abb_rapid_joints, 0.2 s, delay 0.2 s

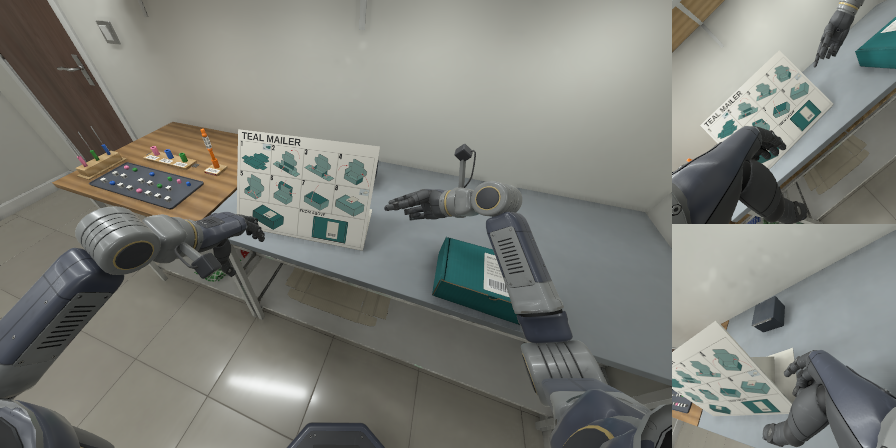R joints 42 48 -45 84 64 -70 72, 612 -141 968, 12 92 -36, 81 -30 -50, 49, tips 15 3 124, 15 91 126, 7 43 74, -10 40 66, -21 39 59. L joints 73 63 -73 123 63 -71 14, 451 197 969, 16 -8 -98, -88 45 -18, 78, tips 15 0 124, 21 -93 126, 4 -93 126, -13 -94 121, -28 -95 107. Torso joints 532. Base. Camera 115 1 1395, 71 0 -71, 1 -100 0
T_ROB_R: MoveAbsJ [41.6,47.9,-45.2,84.1,64.1,-70.2,71.8], vmax, fine, tool0;
T_ROB_R: g_MoveTo 49.2;
T_ROB_R: Set_thumb [14.7,3.1,124.4];
T_ROB_R: Set_index [15.1,91.3,125.6];
T_ROB_R: Set_middle [6.6,43.3,74.1];
T_ROB_R: Set_ring [-10.1,40.1,66.2];
T_ROB_R: Set_little [-21.3,39.0,59.4];
T_ROB_L: MoveAbsJ [72.9,63.2,-73.5,122.8,62.6,-71.4,13.9], vmax, fine, tool0;
T_ROB_L: g_MoveTo 78.3;
T_ROB_L: Set_thumb [15.2,0.0,124.4];
T_ROB_L: Set_index [21.4,-93.3,125.6];
T_ROB_L: Set_middle [3.7,-93.1,125.5];
T_ROB_L: Set_ring [-12.6,-93.7,121.3];
T_ROB_L: Set_little [-27.6,-94.6,107.2];
Set_torso [531.5];
Set_base [0.0,0.0,0.0];

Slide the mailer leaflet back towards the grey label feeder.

T_ROB_R: MoveAbsJ [52.1,42.7,-45.9,102.6,64.8,-80.5,77.4], vmax, fine, tool0;
T_ROB_R: g_MoveTo 53.1;
T_ROB_R: Set_thumb [14.8,0.0,124.2];
T_ROB_R: Set_index [15.2,93.5,125.4];
T_ROB_R: Set_middle [6.6,43.3,74.2];
T_ROB_R: Set_ring [-10.1,40.2,65.4];
T_ROB_R: Set_little [-21.0,38.9,59.4];
T_ROB_L: MoveAbsJ [72.9,63.1,-73.6,122.8,62.4,-71.3,13.9], vmax, fine, tool0;
T_ROB_L: g_MoveTo 78.6;
T_ROB_L: Set_thumb [15.3,-0.6,124.3];
T_ROB_L: Set_index [20.8,-94.0,125.5];
T_ROB_L: Set_ring [-12.7,-93.1,121.7];
T_ROB_L: Set_little [-27.4,-93.9,107.5];
